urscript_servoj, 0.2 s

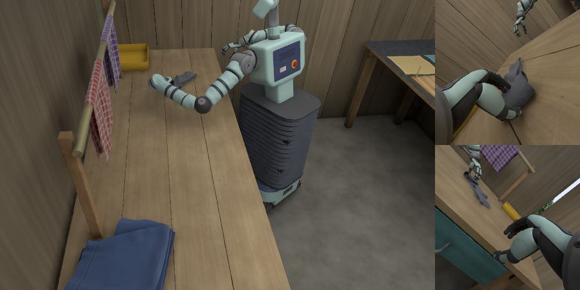R joints 66 63 -59 129 51 -40 49, 473 -33 863, 23 36 -91, 50 76 42, 40, tips 13 13 104, 18 66 105, 4 66 105. L joints 0 60 29 89 145 -95 -42, 422 467 828, 21 -32 -92, -51 77 -39, 46, tips 13 -10 104, 18 -68 105, 3 -69 105. Torso joints 150. Base. Camera -1019 1434 1893, 55 -52 -66, -66 -75 4
servoj([1.1473, 1.0986, -1.0352, 2.2475, 0.8894, -0.7013, 0.8588]) # right
rq_move(128) # right
set_thumb([0.013, 0.013, 0.104]) # right
set_index([0.018, 0.066, 0.105]) # right
set_middle([0.004, 0.066, 0.105]) # right
servoj([0.0072, 1.0517, 0.5069, 1.5594, 2.5373, -1.6642, -0.7336]) # left
rq_move(109) # left
set_thumb([0.013, -0.010, 0.104]) # left
set_index([0.018, -0.068, 0.105]) # left
set_middle([0.003, -0.069, 0.105]) # left
set_torso([0.150])
set_base([0.000, 0.000, 0.0000])

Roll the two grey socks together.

rq_move(126) # right
set_thumb([0.013, 0.012, 0.105]) # right
set_middle([0.004, 0.066, 0.106]) # right
servoj([0.0111, 1.0390, 0.5031, 1.5554, 2.5376, -1.6629, -0.7426]) # left
rq_move(108) # left
set_index([0.018, -0.069, 0.105]) # left
set_base([0.000, 0.000, -0.0002])
